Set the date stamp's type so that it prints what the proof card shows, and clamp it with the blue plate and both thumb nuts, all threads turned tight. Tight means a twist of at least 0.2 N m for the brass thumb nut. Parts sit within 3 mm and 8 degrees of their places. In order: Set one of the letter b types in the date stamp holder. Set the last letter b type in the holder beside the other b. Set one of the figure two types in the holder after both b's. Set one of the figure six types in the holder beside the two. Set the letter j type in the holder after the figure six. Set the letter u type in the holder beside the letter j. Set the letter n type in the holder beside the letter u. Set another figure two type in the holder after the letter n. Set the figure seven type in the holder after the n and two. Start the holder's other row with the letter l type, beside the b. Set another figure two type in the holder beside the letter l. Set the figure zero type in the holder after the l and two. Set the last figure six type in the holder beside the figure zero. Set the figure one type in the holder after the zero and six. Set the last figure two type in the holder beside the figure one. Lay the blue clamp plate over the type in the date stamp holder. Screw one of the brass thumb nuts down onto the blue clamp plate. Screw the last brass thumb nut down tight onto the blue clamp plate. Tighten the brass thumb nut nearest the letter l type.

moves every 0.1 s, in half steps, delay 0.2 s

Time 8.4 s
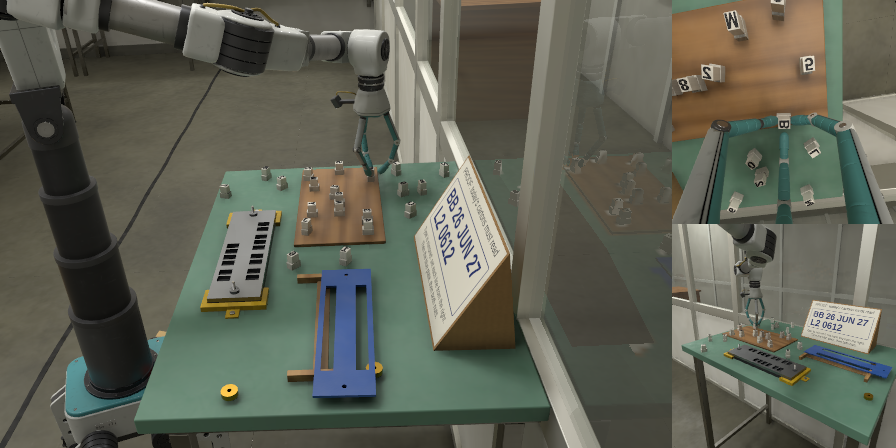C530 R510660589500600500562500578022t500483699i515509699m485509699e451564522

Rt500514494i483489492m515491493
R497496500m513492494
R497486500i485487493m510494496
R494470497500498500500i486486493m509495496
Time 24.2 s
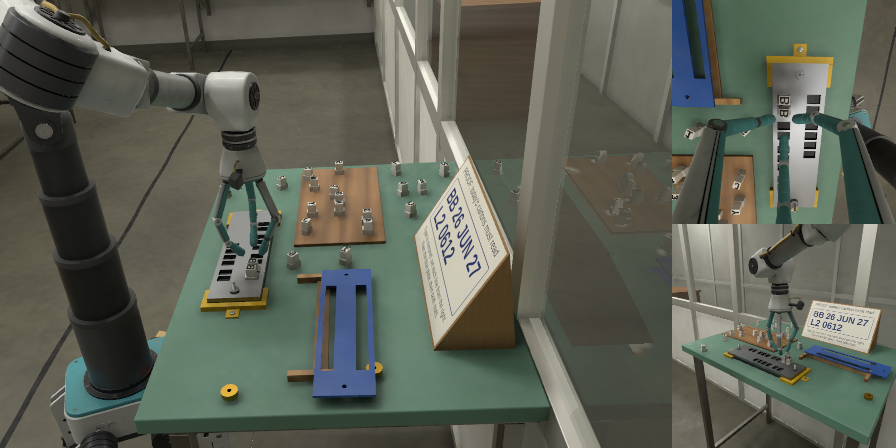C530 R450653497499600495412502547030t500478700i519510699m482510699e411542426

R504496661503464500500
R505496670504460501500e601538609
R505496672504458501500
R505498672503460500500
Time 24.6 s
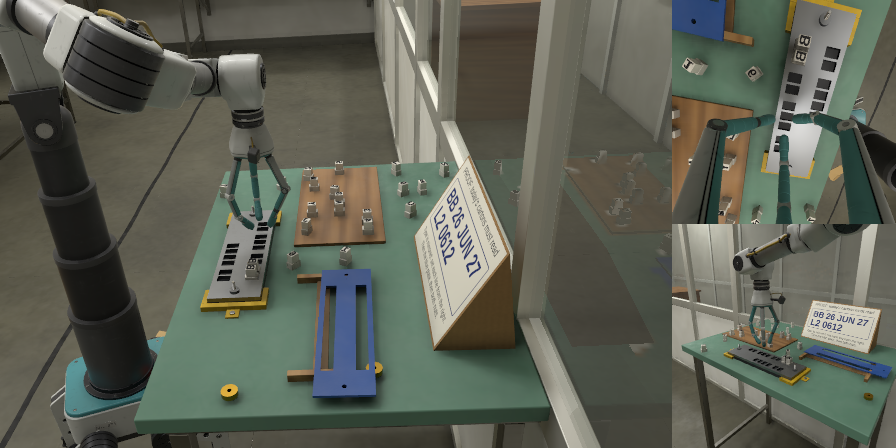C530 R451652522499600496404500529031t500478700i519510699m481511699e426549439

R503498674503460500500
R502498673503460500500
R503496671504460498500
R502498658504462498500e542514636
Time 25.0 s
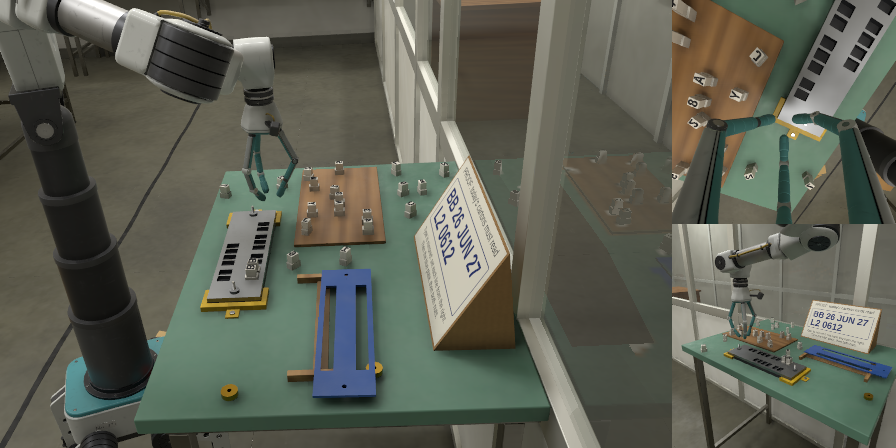C530 R452652549499600497400499507031t500478700i519510699m481511699e443555463

R503500643504466498500e530508622
R502512609503474500500
R499526576503482500500
R500526541
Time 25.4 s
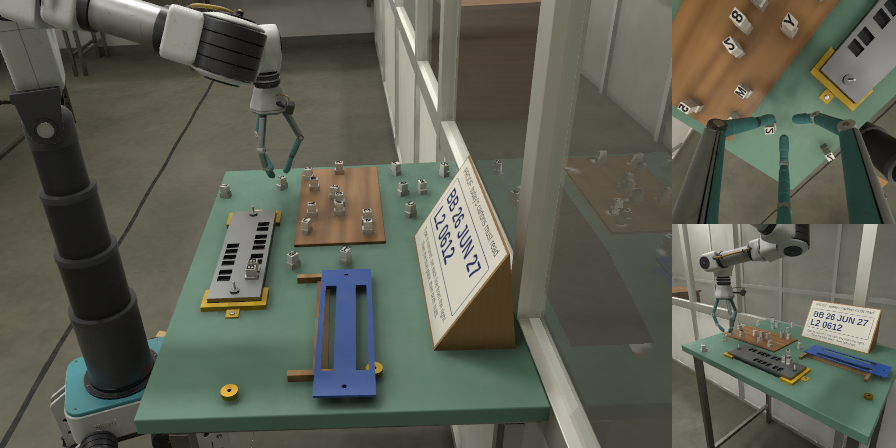C530 R453652580500600499402499481031t500478700i519510699m481511699e452558489

hold
hold
hold
hold
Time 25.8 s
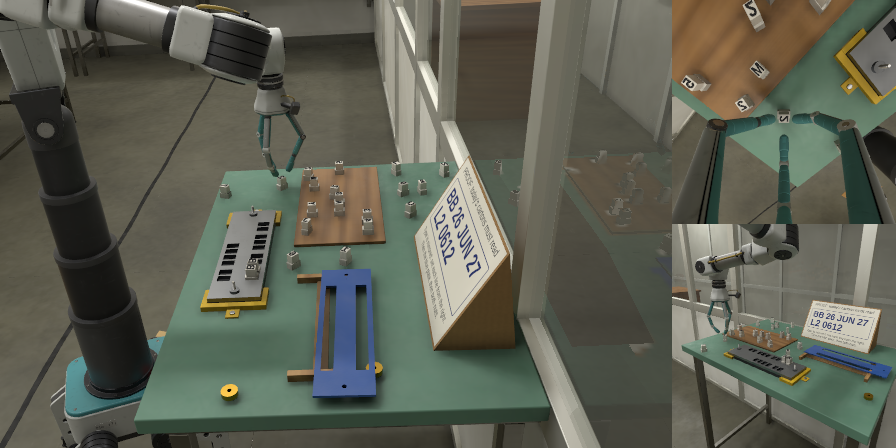C530 R454656588499600499403499475031t500478700i519510699m481511699e453561499

R496514502
R496530502
R496534502
R496524502t500503500i498499500m502499500
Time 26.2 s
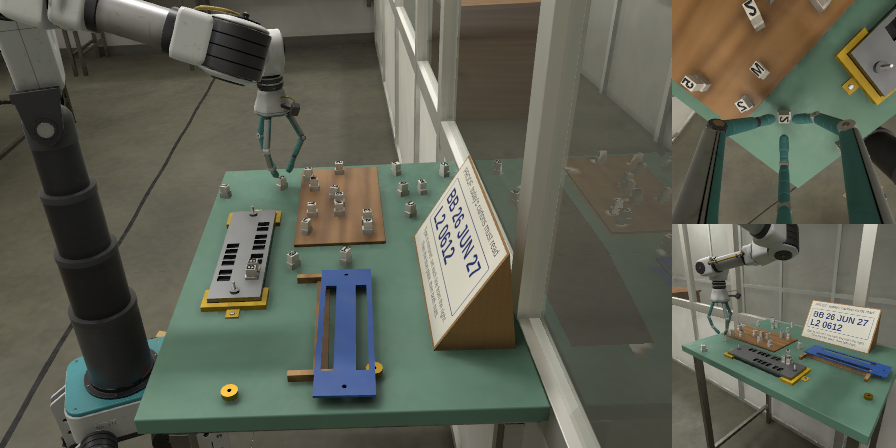C530 R454658587500600500403500475031t500478700i519510699m481511699e453561499

R499512501t500505500i496498500m504498500
R499504501501500499500t500506500m504498500
Rt500505500i496498500m504498500
Ri496498500m504498500
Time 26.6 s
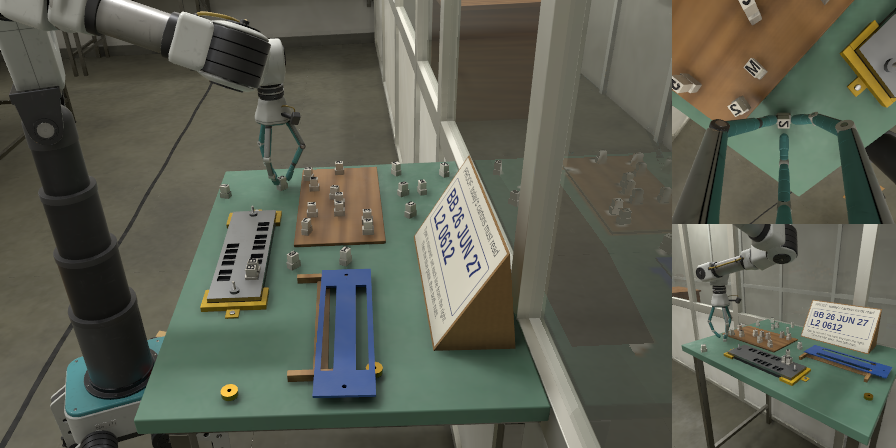C530 R454662587500600500403500475024t500482700i516509699m484509699e452564500

Rt500503499i497498499m503498499
Rt500509496i490493496m509495496
Rt500514495i484489493m515491494
Rt500514495i483487492m514492494
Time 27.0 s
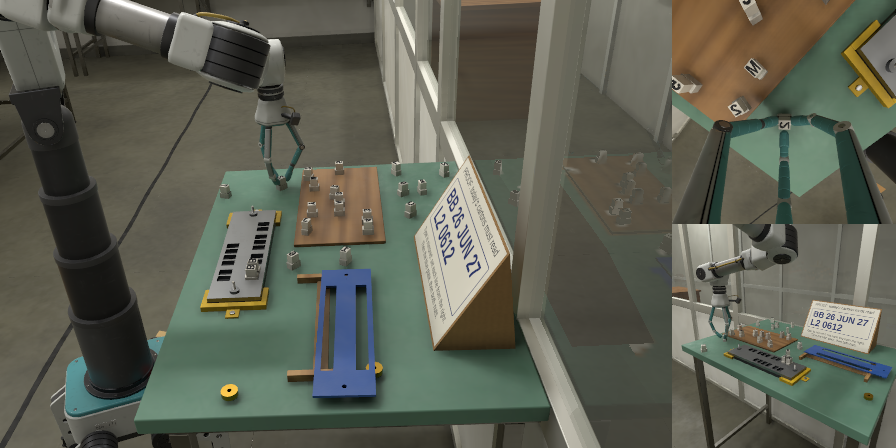C530 R454662587500600500403500475017t500485700i514509699m489507699e452564499

R496486502i484486492m510494495
R496470499t500508497i490489495m504498498
R498436482499504499500m504498499
R497414459499510499500
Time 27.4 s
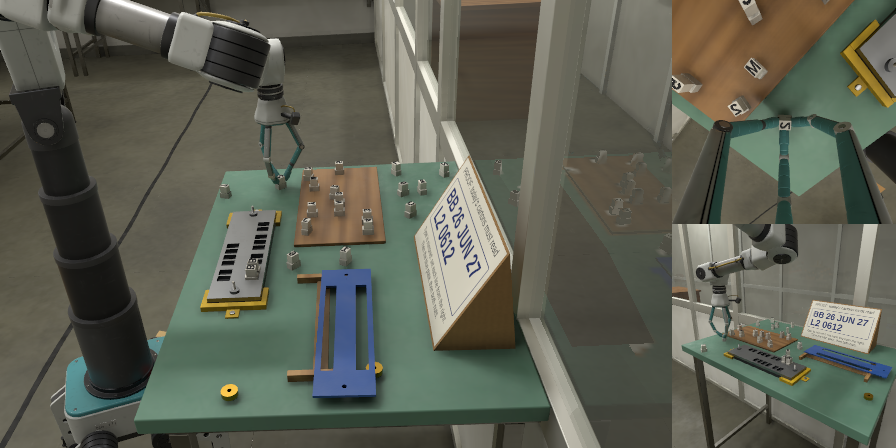C530 R453661588500600500403500475011t500487698i512509698m494504696e452564499

R495426424497520500500
R491456393499526501500i491488496m505498498
R492484366499532501500t500510497i489487495m507497497e469478369
R492496352497536500500t500509498i491488496m505498498e456478360
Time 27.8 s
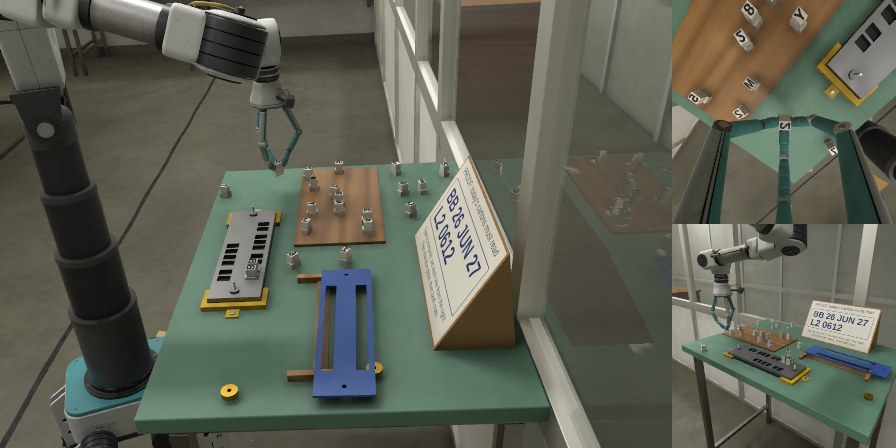C530 R453649579501600500401501483012t500487698i513509699m493504697e453558491

R490498345497538500500i490488495e444476356
R489498343497540500500
R490498345497540500500t500509497m504499499
R490498345496538499500
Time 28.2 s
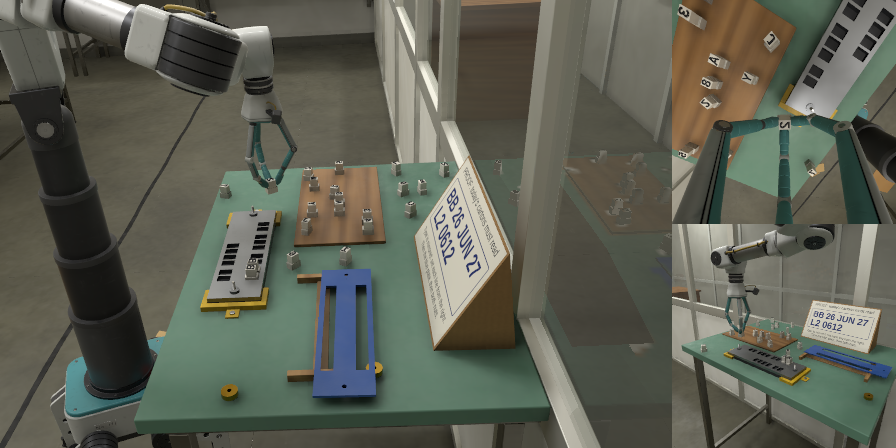C530 R453648552501600499400501505012t500486699i514508699m494504696e446554467

R490498345496538499500
R490498347497538500500
R490498359497536500500
R491500379497530500500
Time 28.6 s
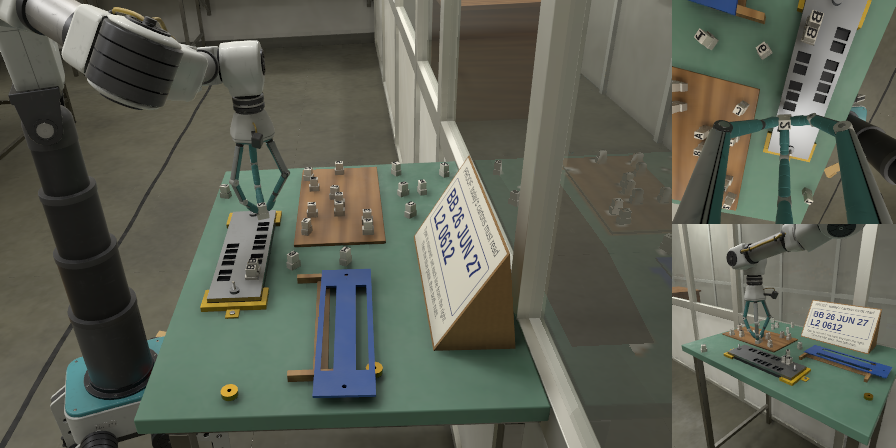C530 R451648527501600498403501526012t500486699i514508699m494505697e431550444

R493506408496522499500
R495514438497516500500
R498526468
R498534487
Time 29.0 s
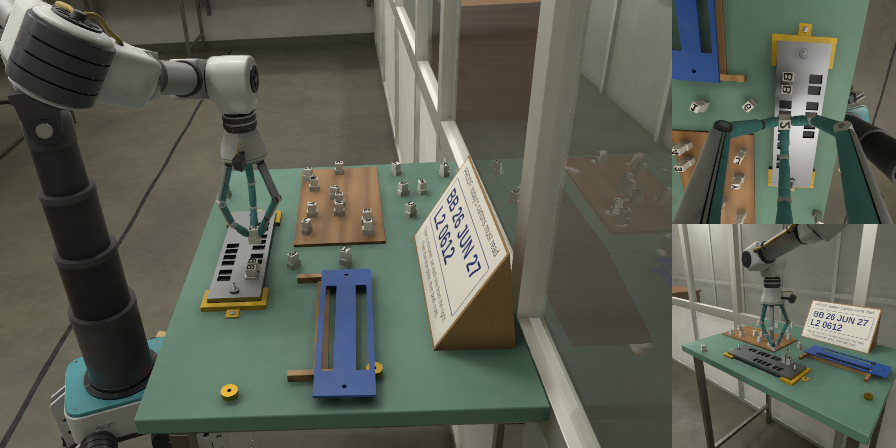C530 R450649503500600497411502545012t500486699i514508699m494505697e415543429

R497526500
R496512502i489487495m503499499
hold
hold
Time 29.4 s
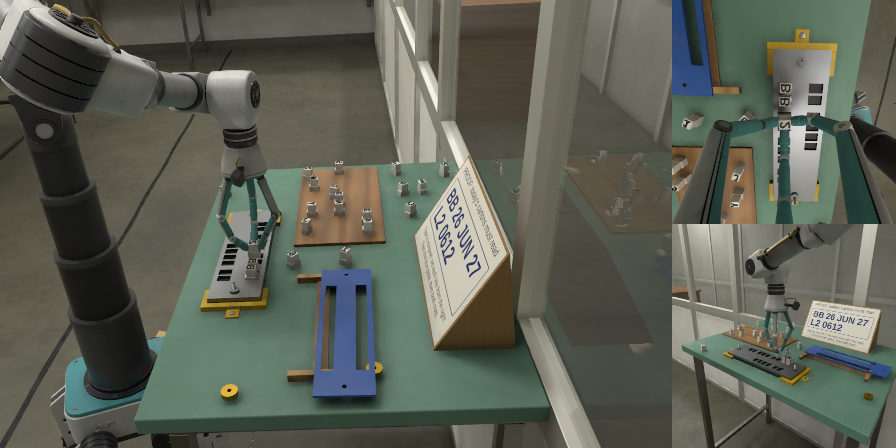C530 R450654500500600496412502547012t500486699i514508699m494505697e414544428

hold
R499500501
R499504501500504500500
R500508503499510501500t500510497i488487494
R499510504499510501500i487486493m504498498
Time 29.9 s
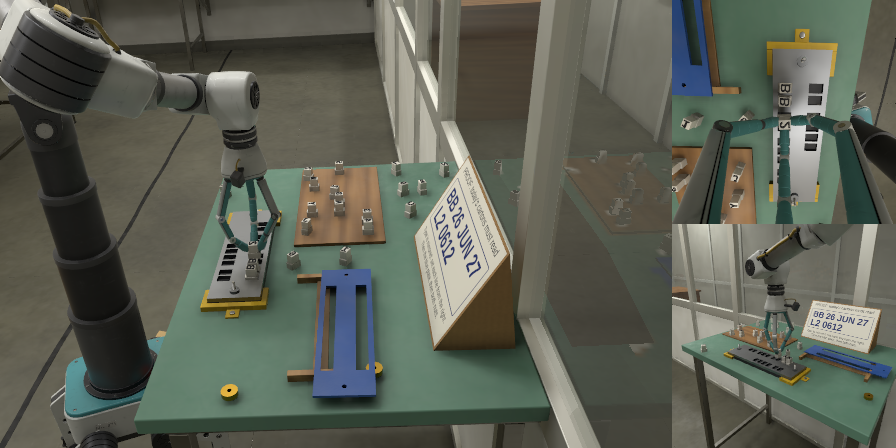C530 R450654500500600496412502547012t500486699i514508699m494505697e414544428

R499510504499508501500t501511496
R499510501m505498498
R497512500
R497512500
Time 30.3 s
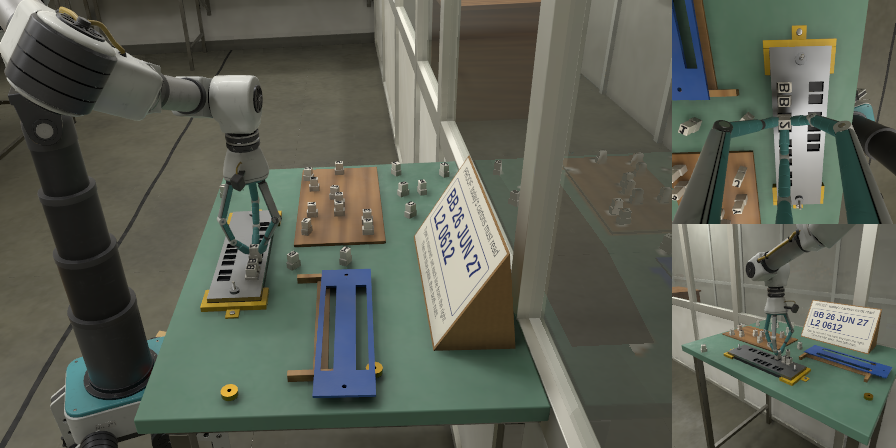C530 R450656500499600496414501552012t500486699i514508699m494504696e415545429

R497510500
R497506500i486485493m504498499
hold
hold
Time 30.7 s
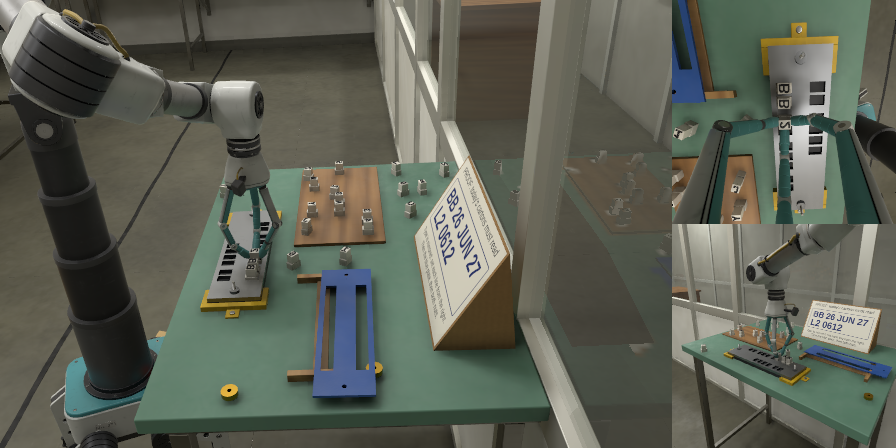C530 R450659500498600495415501552012t500487699i514508699m494505696e416546430

hold
Rt500506498i493492497m502499499
Rt500501500i500500501m500501500
Rt500499500i501500500m499501500
Rt500498500i501500500m498501500
Rt500498500i501500499m498501500
Rt500498500i502501500m497501500
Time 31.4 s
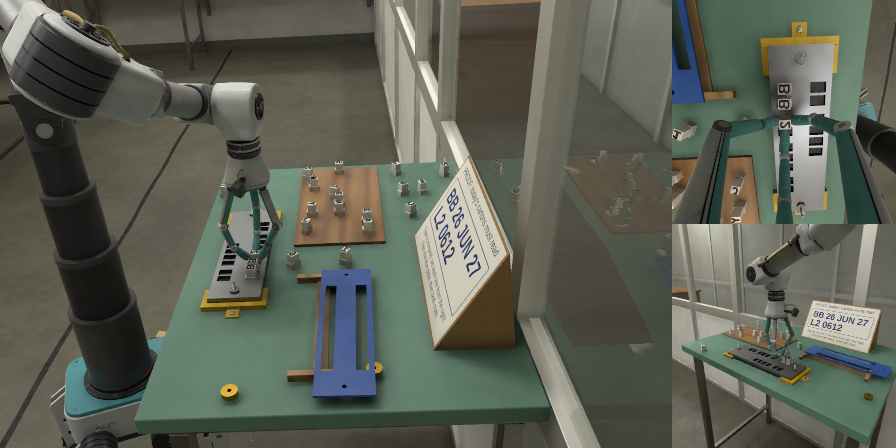C530 R450659500499600495415501552015t500485699i515509700m493505697e416546430

Rt500497500i503501500m497501500
Ri502501500m496502501
Rt500498500m494503501
Rm494503502
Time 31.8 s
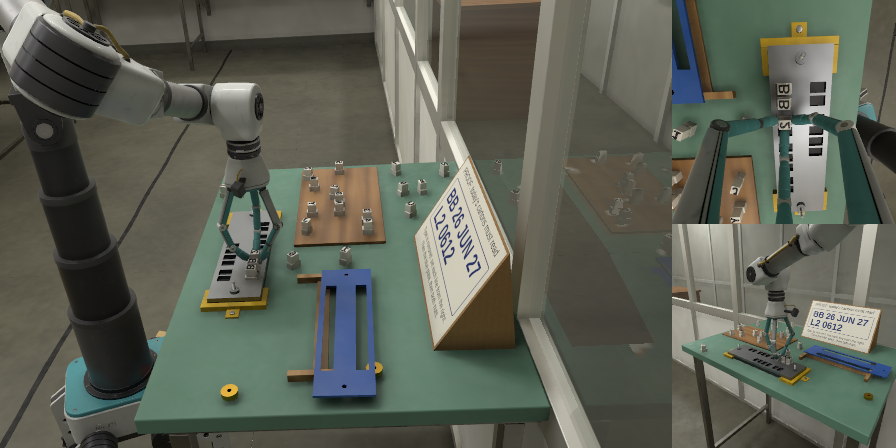C530 R450659500499600495415501552020t500482699i517510699m490506697e416546430

R497488503t500499500
R497470503m497501501
R503458503500492500500t500498501i501501501m498501501
R514460502503476500500
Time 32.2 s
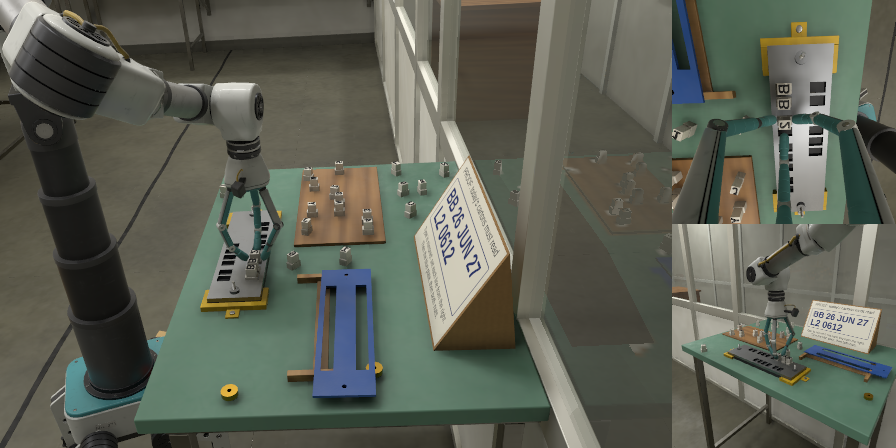C530 R450659500499600495415501552027t500480699i518510699m484510699e416546430

R530472503503454500500t500499500m499501500e501486499
R547482506504428501500e511488505
R558492508504414501500e520494514
R561500508506408500500e519496512
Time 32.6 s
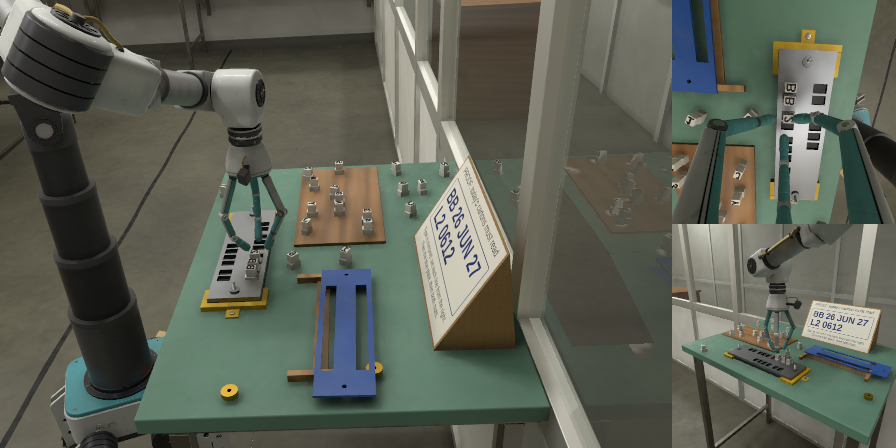C530 R453653500499600497409501541031t500478700i519511700m482511700e415544429

R553510506504420498500
R538522503504438498500
R524522504501462499500
R510514501501480499500
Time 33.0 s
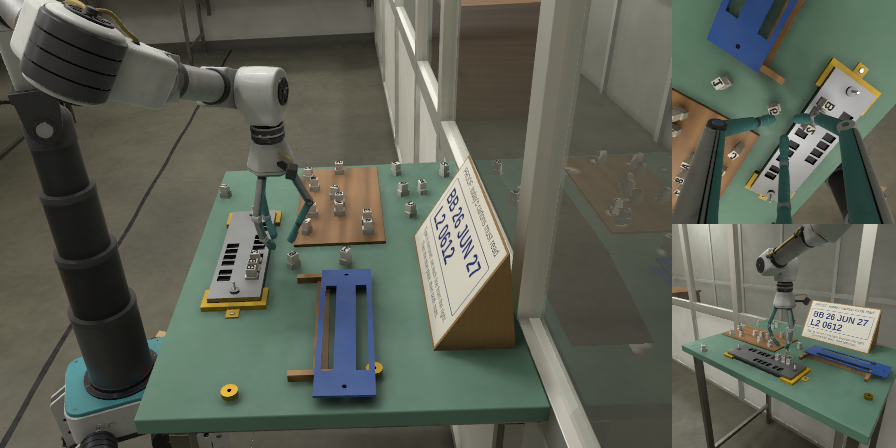C530 R462653501499600499400499496031t500478699i519511700m482511699e419543431

hold
hold
hold
hold
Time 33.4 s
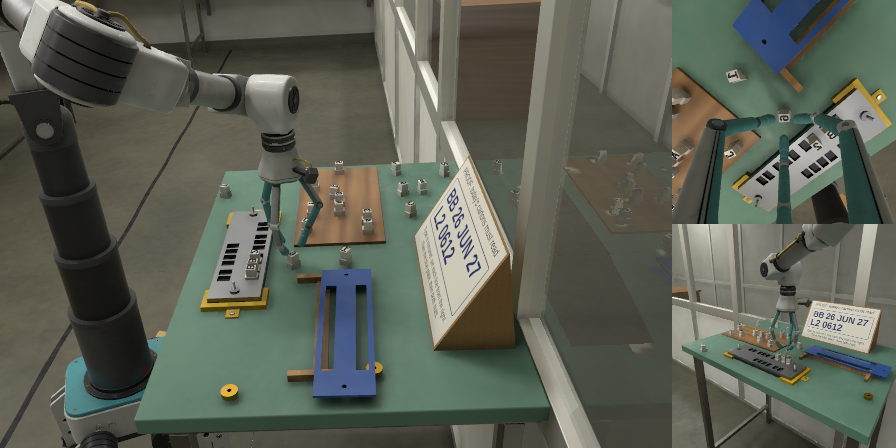C530 R467656502500600500404500472031t500478699i519511700m482511699e420544433

hold
R497512500
R497526500499498501500
R497530500
R499522501t500502500i497498499m502499500
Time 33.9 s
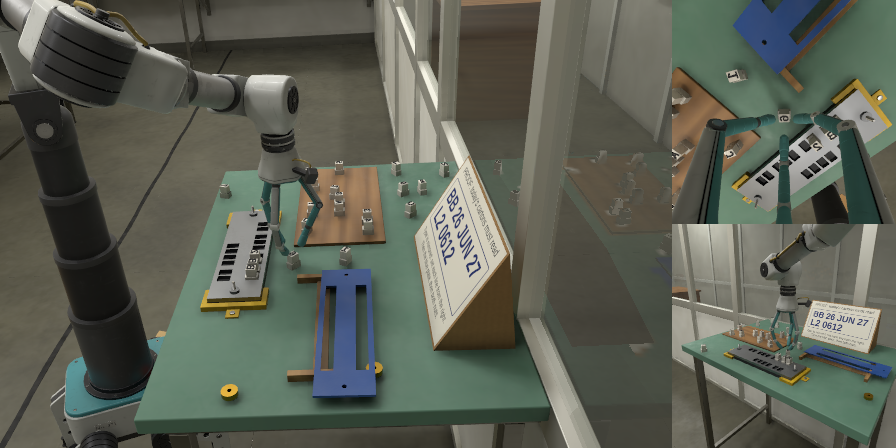C530 R467657502500600501404500472031t500478699i519511700m482511699e420544433

R499512501t500504500i495497499m504498500
R497506503t500504500i495497500m504498500
Rt500504500i496498500m504498500
Rt500504500i497498500m504497500
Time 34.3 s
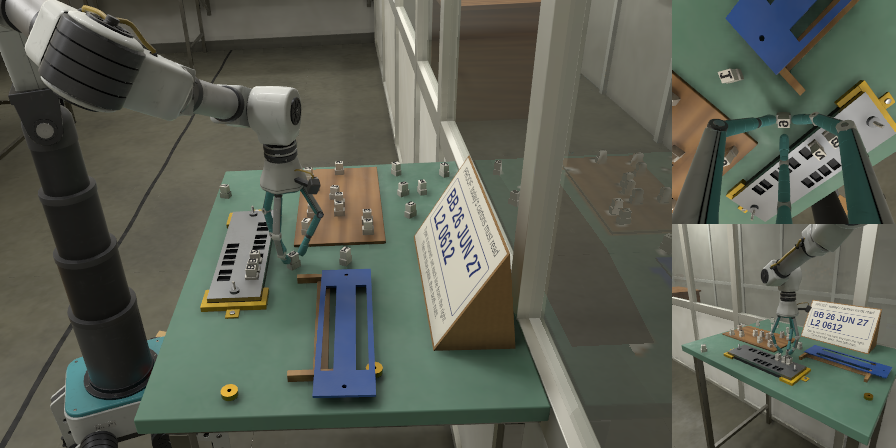C530 R467662502499600500404499471026t500481699i517510699m483510699e422546434

Rt500505499i494496498m506496498
Rt500510496i487491494m512493495
Rt500514495i482488492m515491493
R497496500t500513495
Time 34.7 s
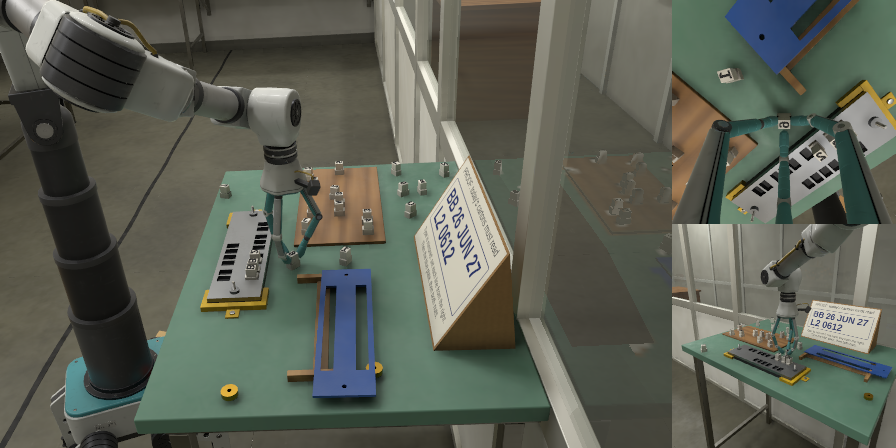C530 R467662502499600500404499471017t500484699i513509700m489506699e422546435

R497486500t500510496i488488494m507496497
R497470500t500507498i491489496m504498499
R499444501i492489496
R494424503499502499500t500508498m504499499
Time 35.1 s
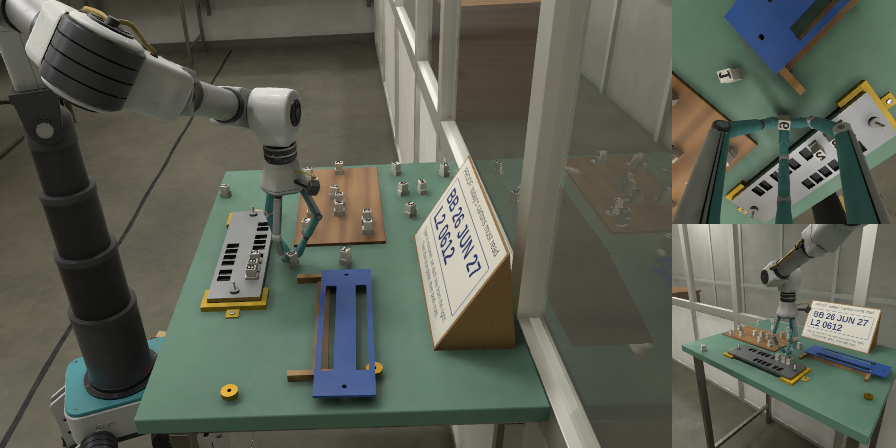C530 R467662502499600500404499471011t500486698i511509698m494504696e422546434

R486432503499516499500
R473454508499532499500
R454476511497558500500
R440488514497580500500
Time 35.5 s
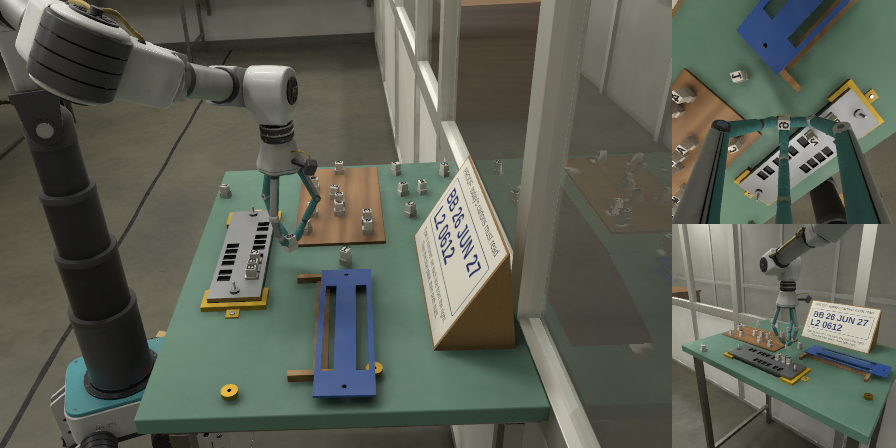C530 R466651502500600500403500474012t500485699i511508699m493504697e419543432

R433496519496590499500t500509497i491488495m505498498
R434502517496588499500t500511496i489487494m507497497
R447508513496570499500t500513495i487485493m509496496
R463512510497550500500i486485493m509496496
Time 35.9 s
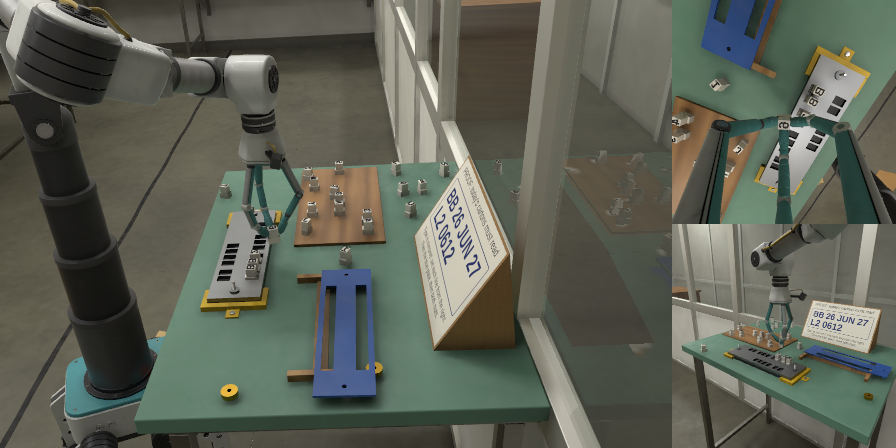C530 R457648504500600498401501516012t500485699i512508699m494504697e417543430

R479524505499528499500
R489532503500512500500t500508498i492488496m503499500e503506503
R494528503i492487496e506504505
Rm503499499
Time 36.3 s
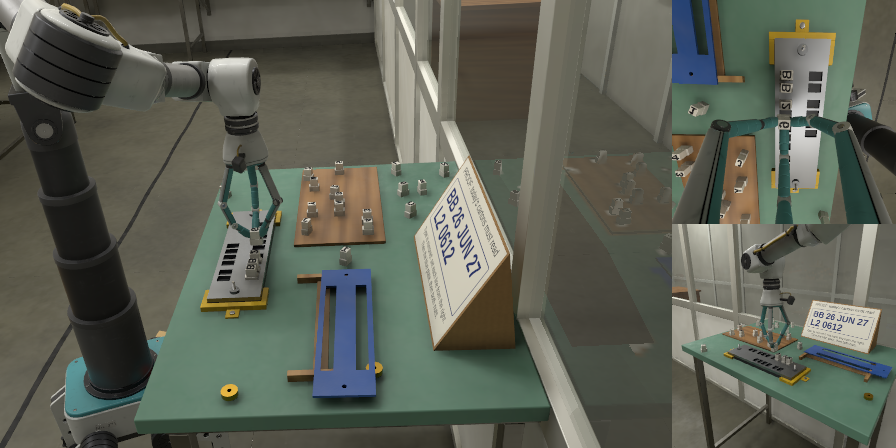C530 R451650505500600496412502548011t500486698i512508699m494504696e417545430

R499502501i491488495
hold
hold
hold
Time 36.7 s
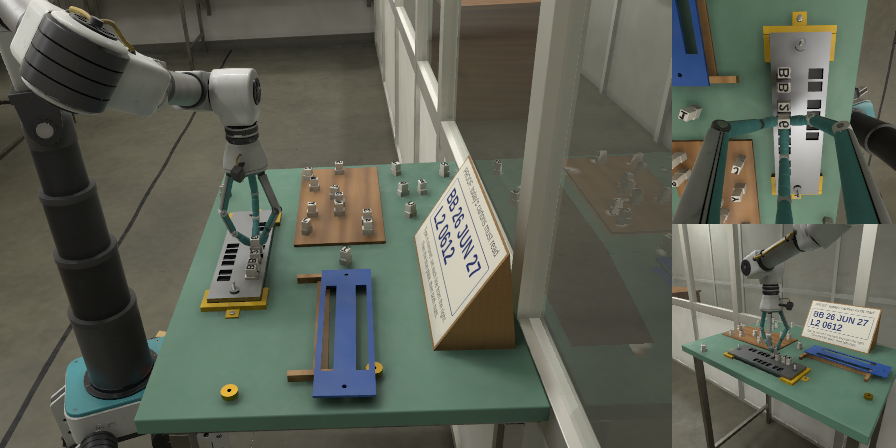C530 R450655506500600496414502550012t500485699i513507699m495504696e418545431

hold
R497502503499502501500
R497506503497504503500i490489495m501499499
R497510506496504502500
R499512504
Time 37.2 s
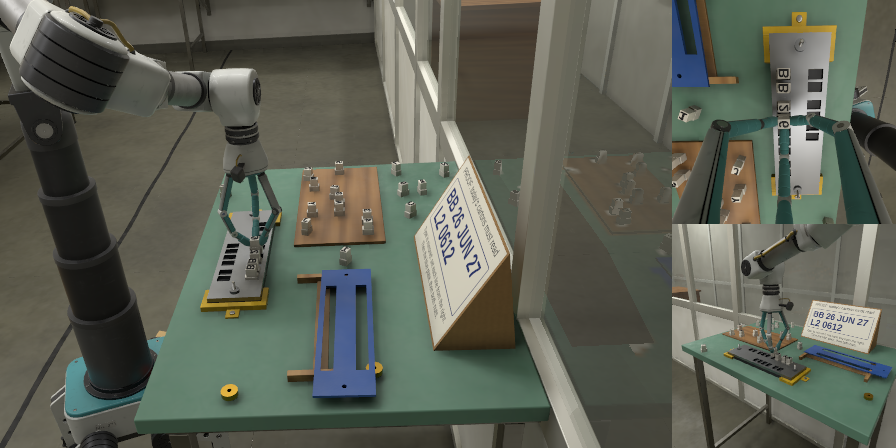C530 R450655505500600496414502551012t500485699i513507699m495504696e418545431

R497512503t500510497i489488495
R497512500
R497512500i489488494m503498499
R497510500t500511496i488487494
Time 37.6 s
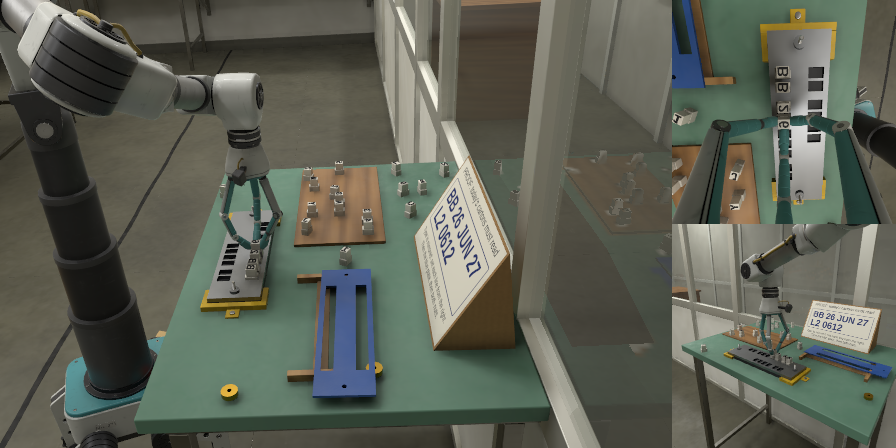C530 R450657506499600494415502552012t500485699i513507699m494504696e420547433

hold
Ri487487494m504497499
Rt501511496
hold
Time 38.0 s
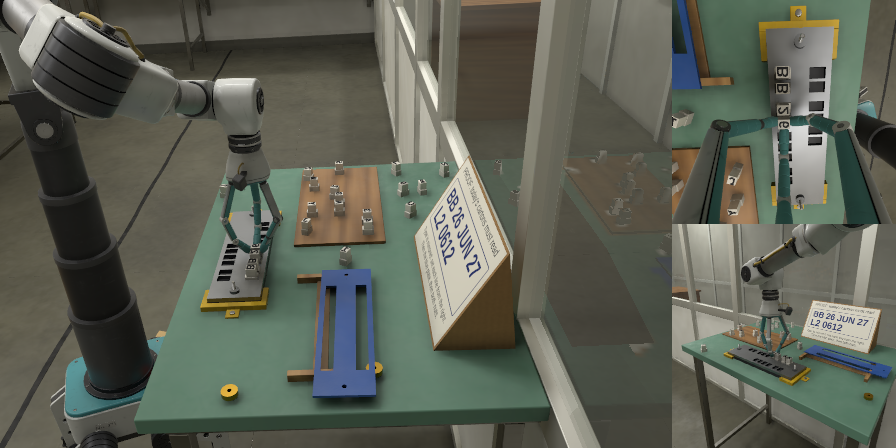C530 R450659506499600494415502552012t500485698i513507699m494504696e420548433

Ri487486493
Rt500508498i491491496m502498499
Rt500502500i498498500m501500500
Rt500499500i501500500m499500500
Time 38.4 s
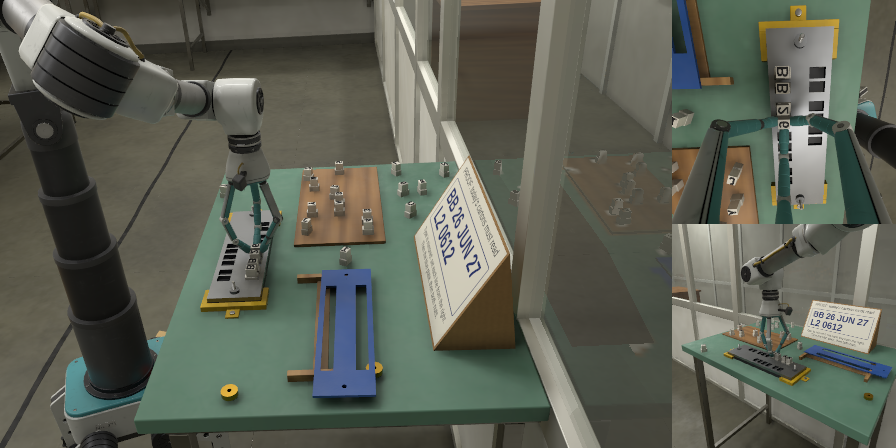C530 R450659506499600494415502552011t500485698i513507699m494503697e420548433

Rt500499500i501500500m499501500
Rt500498500i501501500m498501500
Rt500498500i502501500m497502500
Rt500498499
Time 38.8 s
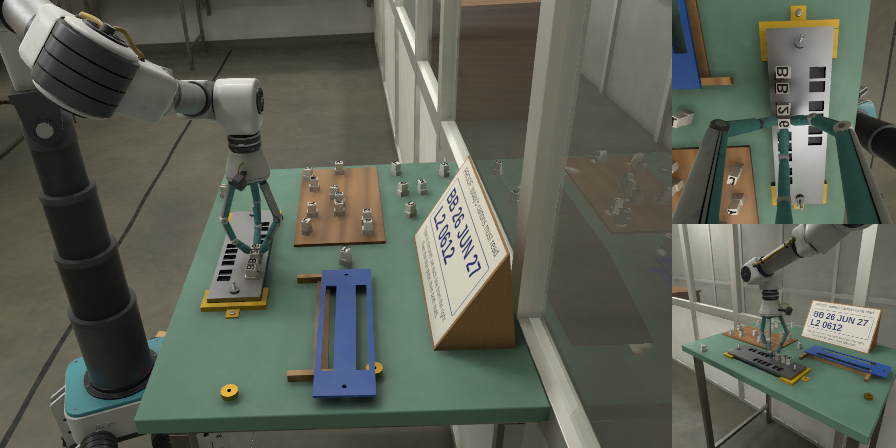C530 R450659506499600494415502552015t500483699i515508699m493504697e420548433

Rt500499500i502501500m496502501
Ri502501500m493504502
Rt500499501m493504502
R497492503t500499501m495503501
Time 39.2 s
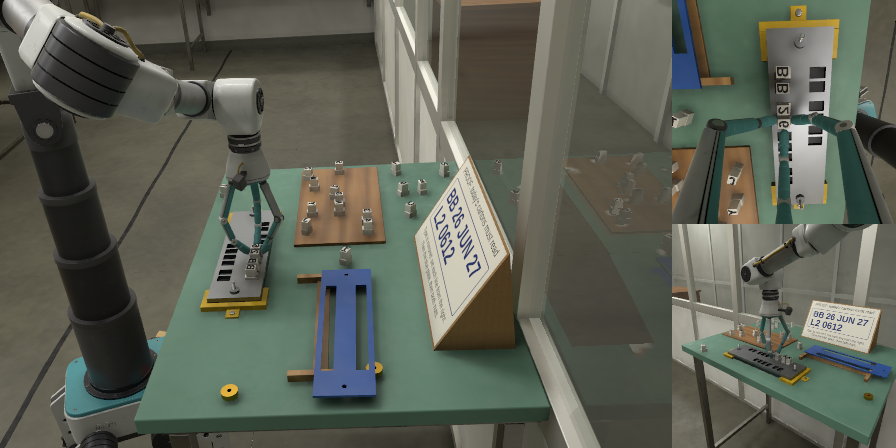C530 R450659506499600494415502552021t500481698i517510699m489506697e420548433

R497476503m497501501
R500462506500496500500t500498501i501501500m497501501
R507460513501482501500
R521468528503462503500t500499500
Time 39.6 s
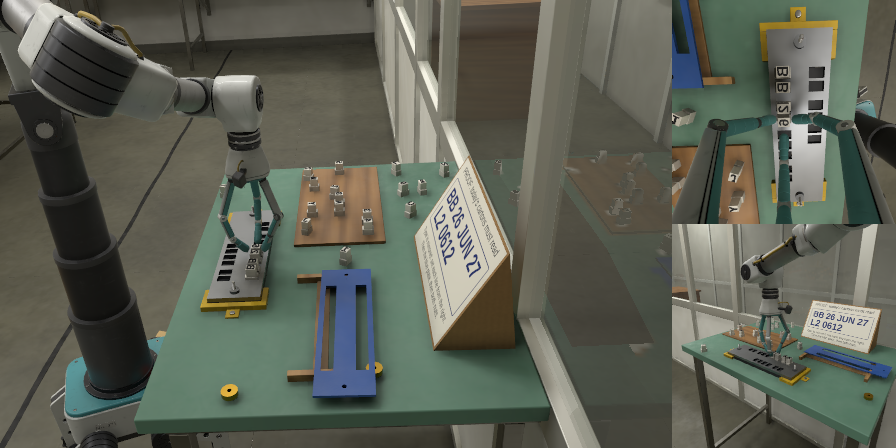C530 R450657506499600494415502552028t500480699i518510700m483510699e420547433

R538478547503434503500
R554488562504412501500e548500540
R564494575506392503500
R567496580506386503500
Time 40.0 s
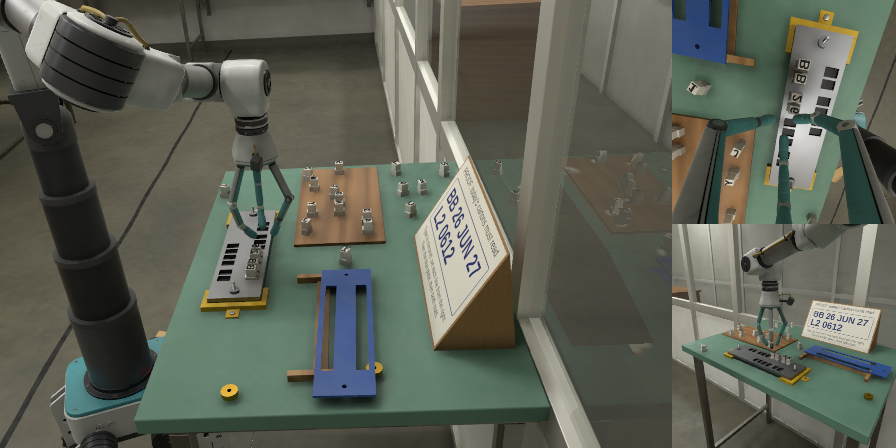C530 R454652510499600496406500533031t500478700i519511700m481510700e422546435

R563498576506390500500
R554502565504406498500
R540508548504430498500
R525512532503452497500
